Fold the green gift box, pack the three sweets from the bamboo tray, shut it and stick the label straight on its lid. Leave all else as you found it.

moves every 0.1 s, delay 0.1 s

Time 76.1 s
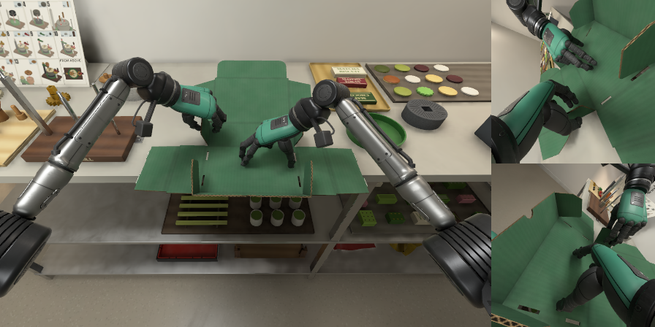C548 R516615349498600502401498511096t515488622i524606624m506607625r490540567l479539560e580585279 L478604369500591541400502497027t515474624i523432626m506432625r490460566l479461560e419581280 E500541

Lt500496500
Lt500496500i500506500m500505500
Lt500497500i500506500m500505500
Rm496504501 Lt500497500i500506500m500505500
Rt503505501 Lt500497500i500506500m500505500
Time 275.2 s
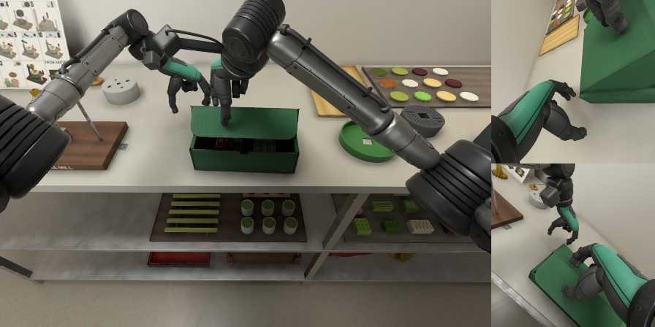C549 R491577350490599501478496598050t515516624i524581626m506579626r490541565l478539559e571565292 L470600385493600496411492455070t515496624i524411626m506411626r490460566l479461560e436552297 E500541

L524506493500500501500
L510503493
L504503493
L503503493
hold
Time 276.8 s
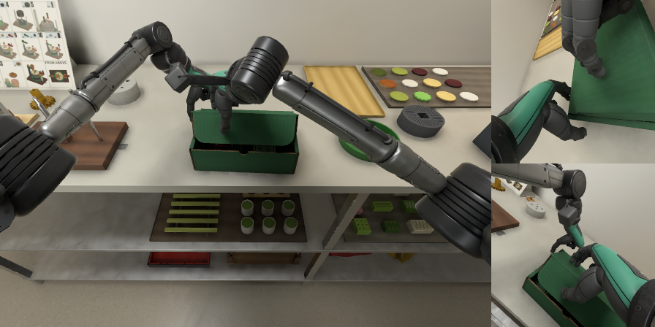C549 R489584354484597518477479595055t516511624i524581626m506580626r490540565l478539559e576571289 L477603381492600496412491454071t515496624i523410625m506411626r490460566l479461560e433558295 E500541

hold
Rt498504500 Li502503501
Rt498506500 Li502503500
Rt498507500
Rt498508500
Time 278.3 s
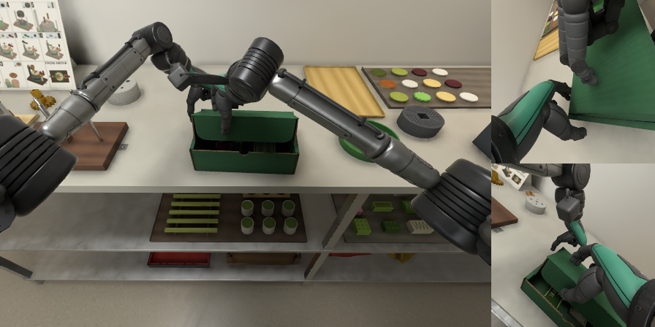C549 R489586356485598514478483596060t515509624i524584626m506584626r490540566l478539559e575571289 L477603381492600496412491454070t515496624i524410626m506411626r490460566l479461560e433558295 E500541

hold
R502503500501500500500
R502506498502500500500
R502508496503500501500
R501509495504500501500 Li501503500
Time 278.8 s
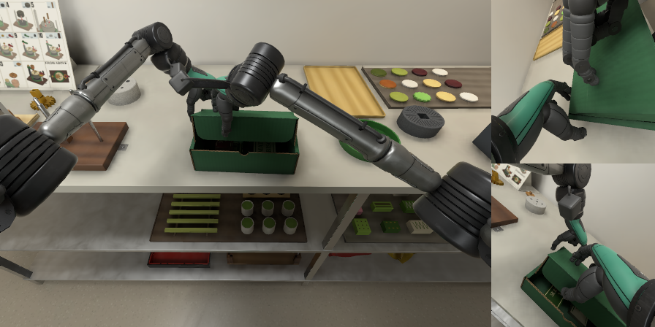C549 R490588355484597516478481596058t515512625i524585626m506585626r490540566l478539559e576572288 L477603381492600496412491454070t515496624i524411625m506411626r490460566l479461560e434558295 E500541

R501511495504500501500m500499499
R501511494t499504499
R501509495501500500500
Ri500497499m500496500 Li500503501
Rt499504500m500494500
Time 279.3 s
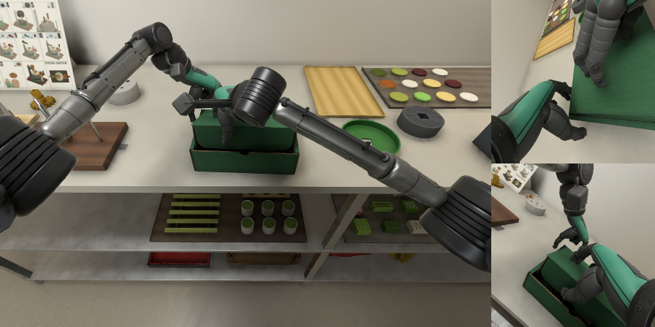C549 R490591353483596521478475594062t515510624i524587625m506588625r490540566l478539559e578575286 L477603381492600496412491454070t515496624i524411625m506411626r490460566l479461560e433558295 E500541

Ri500496500
Ri500495500m500493500
Rt499504500i500497500
R501503499498499499500t499497501i500503501m500500501 Li501502500
R501504498497499497500t498490501i499507501m500507501
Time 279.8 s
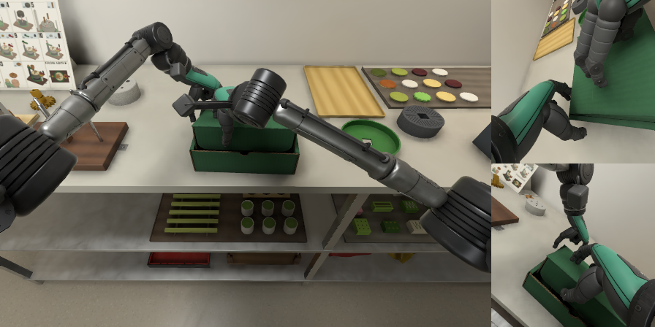C549 R490591353483596521478475594063t515508624i524586625m506588625r490540566l478539559e578575286 L477603381492600496412491454070t515496624i524412626m506411626r490460566l479461560e433558295 E500541

R501504497497498496500t498487501i499514501m500514501
R501503497496498496500t498486498i499513500m500515500
R502502497496498496500t501492498i500511498m500511499 Li500501500
R501502497497498496500t501497499i500506498m500505499 Li500501499
R501503496497498496500m500499499 Li500500499
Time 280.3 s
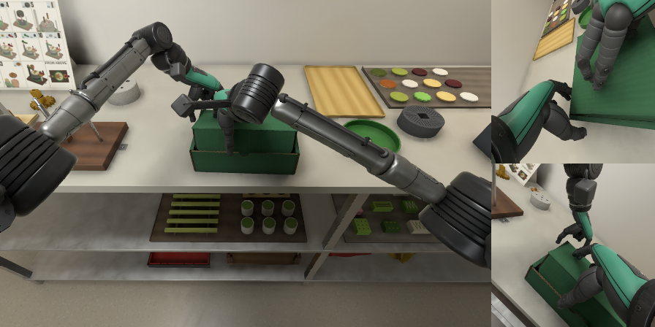C549 R491592352488598516474482595096t514491624i523604625m507605625r490540566l478539559e578574286 L477603381492600496412491454069t515496624i524412626m506411626r490460566l479461560e433558295 E500541

R501505495497498496500m500497500
R501507495497498496500i500499500m500495500
R501508495497498496500i500497501m500493501
R502508495496498496500m500492502 Li500499501
R502508496496498496500i501498501m500493502
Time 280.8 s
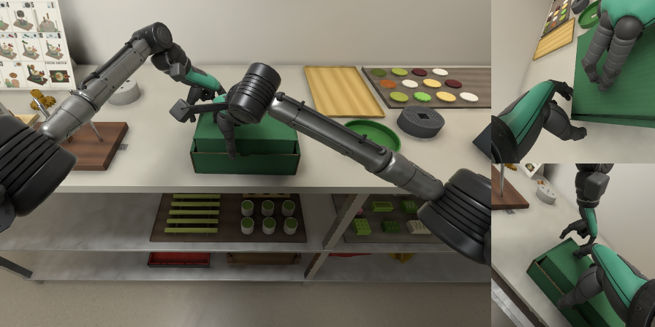C549 R491594349494599512469487594096t514491624i523604625m507604624r490540566l478539559e577573287 L477603381492600496412491454069t515496624i524412625m506411626r490460566l479461560e433558295 E500541

R502508497497499497500i501500499
R501508498i501500500m499494501
R501510499i500499500m499493501
R501510499m499492501
R501509500
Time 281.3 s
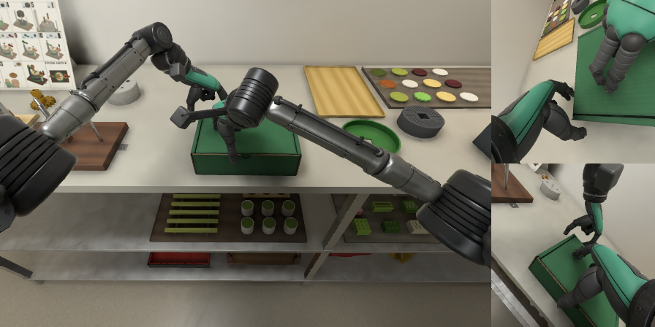C549 R492598349497600509467490594096t515491624i524602625m506604625r490540566l478539559e577573287 L477603381492600496412491454070t515496624i524411626m506411626r490460566l479461560e433558295 E500541

R501507500
Rm500492501
hold
hold
R501504499t500502501i500499500 L499497500t500499500i500499500
R501494499t500509500i500493500m500491500 L494481500500499500500t500494500i500504500m500506500
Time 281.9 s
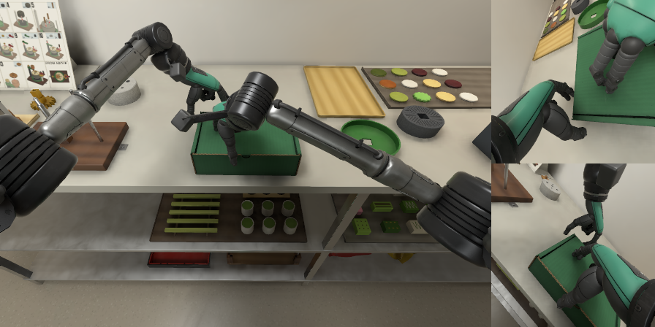C549 R492598349497599510467489594095t515492624i524602625m507603625r490540566l478539559e577574287 L477603381492600496412491454070t515496624i524411626m506411626r490460566l479461560e433558295 E500541

R501482499t500514500i500488500m500487500 L487464499500498500500t500488500i500510500m500512500
R500471500i500488500m500488500e498486508 L483457490501496499500t500488500i500510500m500512500
R503469498499499500500t500510500i500488500m500488500 L481460480501494498500t500489500i500510500m500512500e461499488
R520477492500495500500t500512500i500488500m500488500 L479468470502492497500t500490500i500512500m500506500
R539485487500490500500t500513500i500488500m500488500 L479475463502491497500t500496500i500506500m500506500
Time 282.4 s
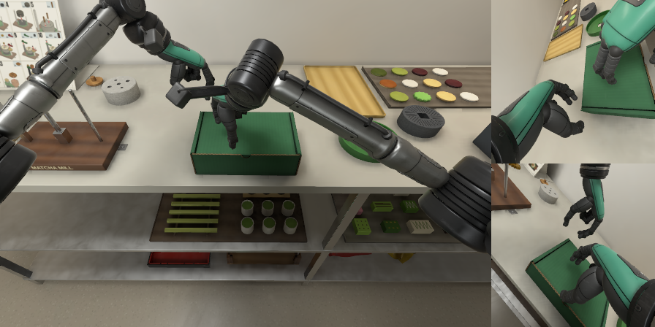C549 R495586347497600508465491593058t515510624i524583625m507582625r490540566l478539559e580569289 L469584374495600498416495446039t515480625i524425626m506427626r490460566l479461560e418556291 E500541

R550489485500488500500t500511500i500488500m500488500 L481478459502491496500t500497500i500506500
R551490484500487500500t500510500i500488500m500489500 L487479460502490496500i499503499m500502499
R551490484500487500500t500509500i500495500m500495500e549490471 L510488466505487496500t500492498i499507498m500505498r500499499l500500499
R550490484499487500500t500503500i500496500m500496500 L536497472508483496500t500499500i500501500m500501500r500499500l500499500
R551490485499487500500t500503500 L551501475510481495500t500494499i500502500m500503500r500500499l500500499
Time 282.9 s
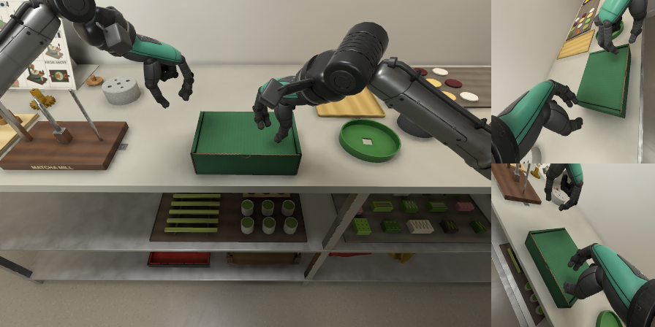C549 R521581339495600508445491583029t515525624i524569626m506569625r490540566l478539559e605566275 L470576356501600507430506429026t515473624i523433625m506432625r490459565l479461559e401562278 E500541

R551490485500487500500t501504499i500496499m500497499 L554500477511481495500t500502501i500497501m500498501r500500501l500500501
R551490484500487500500t500501500i500499500m500499500 L554500476511481495500
R550490484499487500500t500501500 L553501476511481495500
R550490485499487500500 L552501476511481495500
R550490485500487500500m500501500 L552501477511480495500
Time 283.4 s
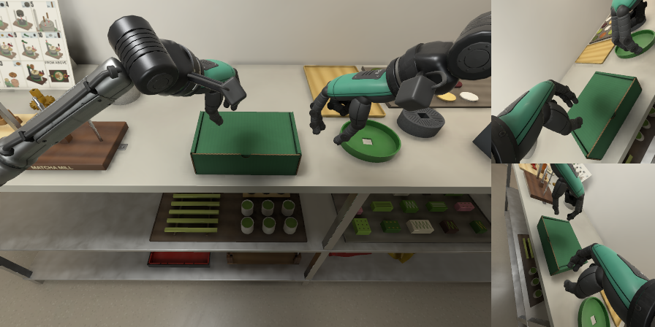C549 R547576331494600506427491568025t515527624i524567626m507567625r490540566l478539559e623556254 L498576344504596528459527413029t515475625i523431626m506431625r490460566l479461560e412570282 E500541

R551490485500487500500 L553500477511480495500
R551490485500488500500 L553500477511481495500e560508517
R550490484499488500500 L553500477511481496500e565504514
R546490485500488500500 L553501477511480496500e571501509
R529494491500492500500 L554501477511480496500e574497504
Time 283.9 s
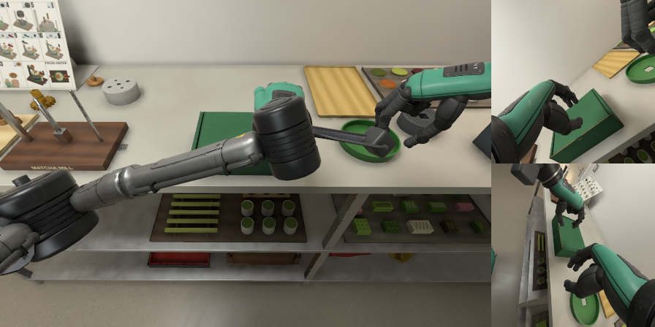C549 R572571323493600505414491550026t515527624i524567626m507568625r490540566l478539559e630540235 L526576332498588547494547412030t515475625i523431626m506431625r490460566l479461560e444574290 E500541

R511497497 L550500478510482496500e568487501
L532500486507489497500e542487501
L511499495
hold
hold
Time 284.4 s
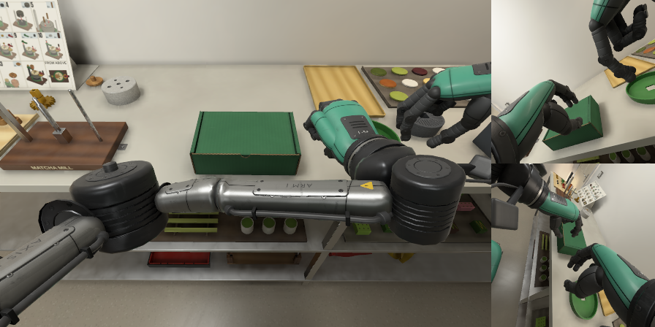C549 R575570322492600505412491547026t515527624i524567626m507568625r490540566l478539559e630538234 L539576326493583556511556418030t515475625i523431626m506431625r490460566l479461560e463570290 E500541

L500500500
hold
R501501500
R501501500
hold
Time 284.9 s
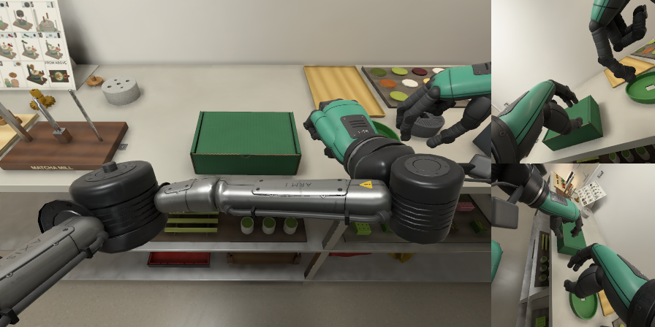C549 R575570322492600505412491547026t515527624i524567626m507568625r490540566l478539559e630538234 L540576326493583556510556418030t515475625i523431626m506431625r490460566l479461560e463570290 E500541

hold
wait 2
B500497500
B500493500
B500488500
B499484500
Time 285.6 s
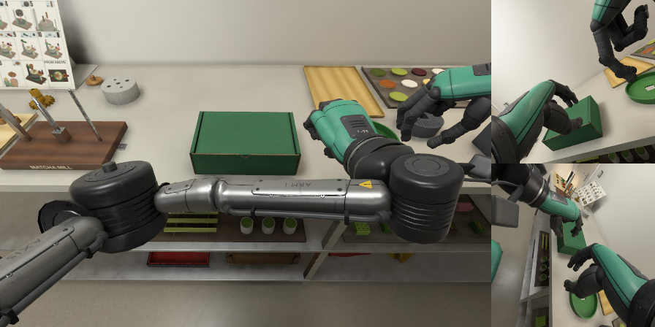C549 R576570322493600505412491547026t515527624i524567626m507568625r490540566l478539559e631538234 L540576326493583556511556418030t515475625i523431626m506431625r490460566l479461560e463570290 E500541

B499479500
B499475500
B499471500
B499467500
B499462500
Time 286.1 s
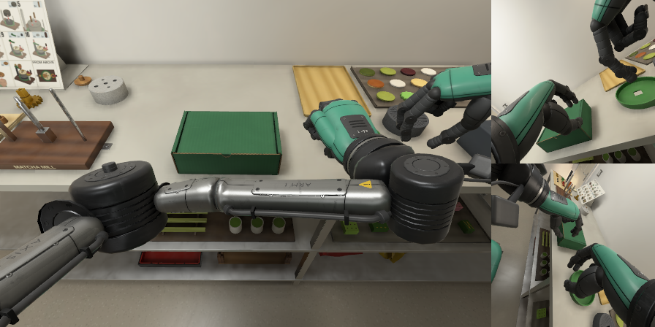C549 R575570322493600505412491547026t515527624i524567626m507568625r490540566l478539559e631538234 L540576326493583556510556418030t515475625i523431626m506431625r490460566l479461560e463570290 E500541

B498459499
B498456499
B498453500
B498450500
B498448500
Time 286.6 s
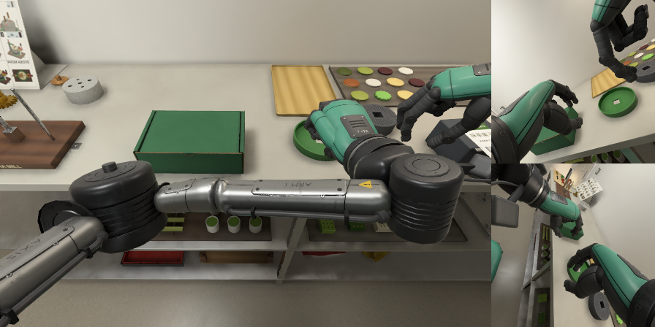C549 R575570322493600505412491547026t515527624i524567626m507568625r490540566l478539559e633538234 L540576326493583556510556418030t515475625i523431626m506431625r490460566l479461560e466570290 E500541

B498446500
B498444500
B498443500
B498443500
B498443500
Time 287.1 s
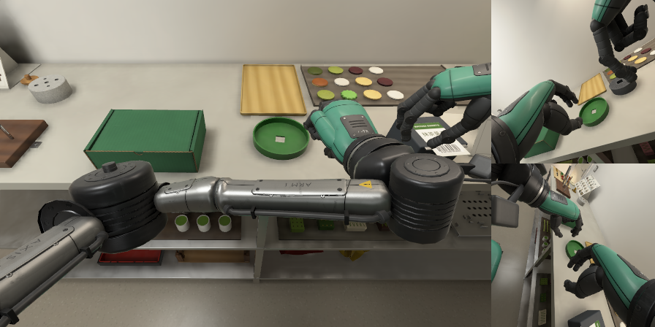C549 R575570322493600505412491547026t515527624i524567626m507568625r490540566l478539559e633538234 L540576326493583556510556418030t515475625i523431626m506431625r490460566l479461560e466570290 E500541

R500500500 B498443499
B498443499
B497444500
B497445500
B498447500
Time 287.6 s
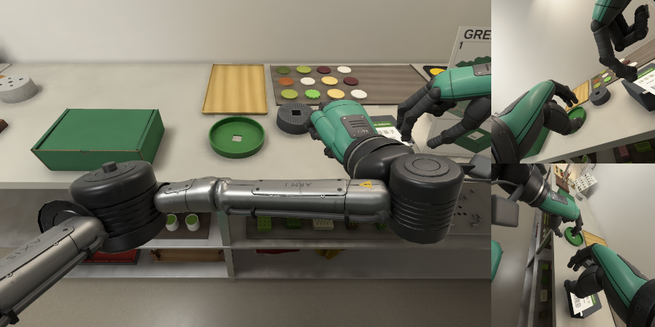C549 R575570322492600504412491547026t515527624i524567626m507568625r490540566l478539559e633538233 L539576326493583555510556418030t515475625i523431626m506431625r490460566l479461560e465570290 E500541

B499449500
B498452500
B498454500
R499499499 B498457500
B499461499
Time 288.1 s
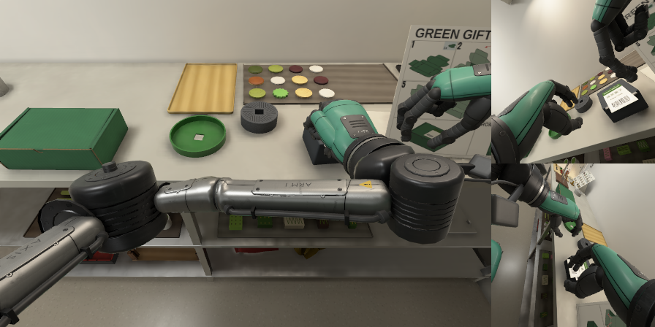C549 R575570322492600504412491547026t515527624i524567626m507568625r490540566l478539559e632538234 L539576326493583555510556418030t515475625i523431626m506431625r490460566l479461560e465570290 E500541

B499465499
B499469500
B499473500
B499477500
B499481500
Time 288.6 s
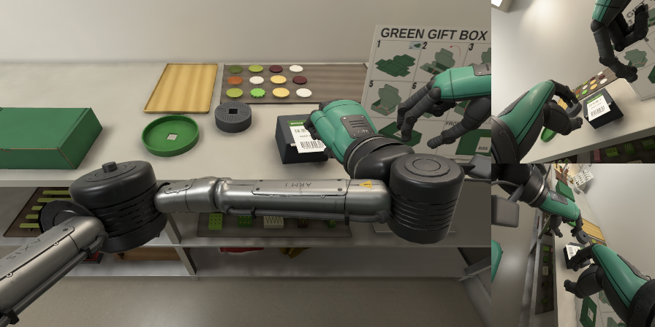C549 R575570322492600504412491547026t515527624i524567626m507568625r490540566l478539559e630538234 L539576326493583555510556418030t515475625i523431626m506431625r490460566l479461560e462570290 E500541

B499486500
B500491500
hold
hold
hold
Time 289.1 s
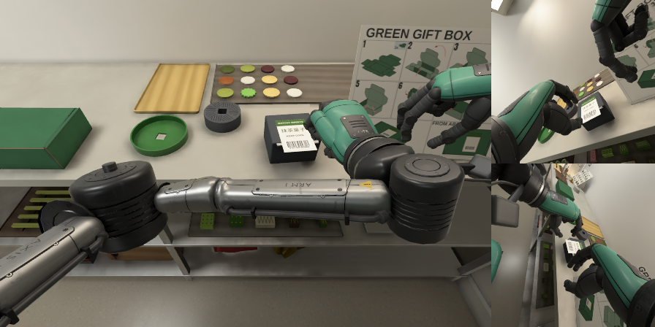C549 R575570322492600505412491547026t515527624i524567626m507568625r490540566l478539559e630538234 L539576326493583556510556418030t515475625i523431626m506431625r490460566l479461560e462570290 E500541

hold
hold
hold
hold
hold
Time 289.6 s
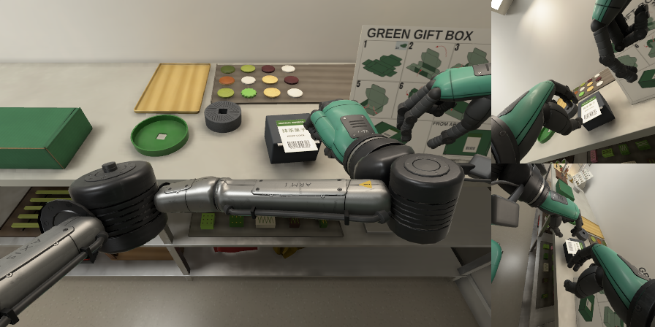C549 R575570322492600505412491547026t515527624i524567626m507568625r490540566l478539559e630538234 L539576326493583556510556418030t515475625i523431626m506431625r490460566l479461560e463570290 E500541

L498509499510500501500
L497519499520501502500
L497525499524501503500e491514495
L497525499524501503500e494521489
L497526499524500503500e495526485
